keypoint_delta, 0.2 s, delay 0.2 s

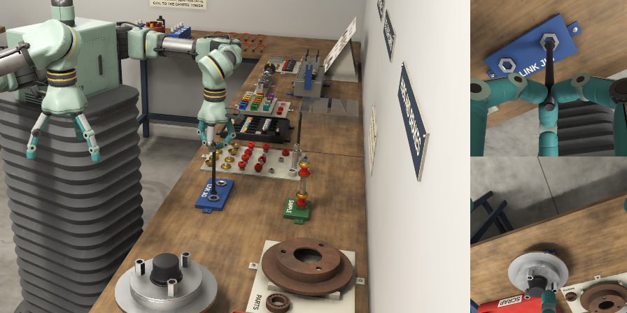R -356 493 1136, 0 100 0, 88 0 47, 142, tips 0 -82 147, 71 41 147, -71 41 147. L -41 613 1428, 0 100 -1, -18 -1 -98, 5, tips 0 11 132, 9 -5 131, -8 -5 131. Base. Camera 776, 1 40 91, 100 -3 0

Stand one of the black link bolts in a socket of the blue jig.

L500510501500501506498501497t500494496i491506493m509506493 B500500500
